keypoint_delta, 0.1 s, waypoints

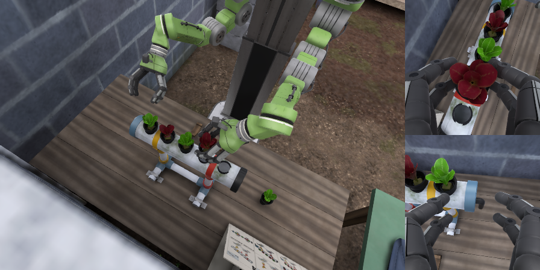R -155 687 539, -29 62 -73, -93 0 36, 65, tips 19 -40 147, 18 41 147, -18 41 147, -18 -41 147. L 58 643 323, -61 78 9, 16 1 99, 44, tips 18 30 147, 18 -30 146, -18 -31 147, -18 31 147. Base. Camera 1825, 7 87 49, 100 -8 0

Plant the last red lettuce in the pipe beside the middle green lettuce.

R500500500497500502505500498t500500500i500500500m500500500r500500500 L500512504501500504499500496t500500500i500500500m500508499r500492499 B500499500
